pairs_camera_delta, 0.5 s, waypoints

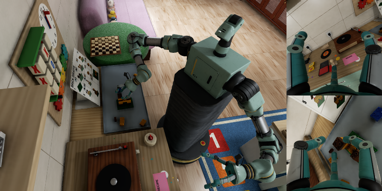R -166 -17 1235, -74 51 44, 64 33 69, 54, tips 0 -35 146, 30 17 146, -30 17 147. L 288 344 742, -100 6 0, -5 -82 57, 142, tips 0 82 147, 71 -41 147, -71 -41 147. Base. Camera 1138, 3 -60 -80

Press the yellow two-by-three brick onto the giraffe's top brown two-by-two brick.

R: position x=+1 y=-12 z=-15 grip=-1 thumb thumb_x=+0 thumb_y=+0 thumb_z=+0 index index_x=+0 index_y=+0 index_z=+0 middle middle_x=+0 middle_y=+0 middle_z=+0 | L: position x=+1 y=-12 z=-16 rotation rx=-0.1 ry=+0.0 rz=+0.0 | base forward=+0 left=+0 turn_left=+0.0
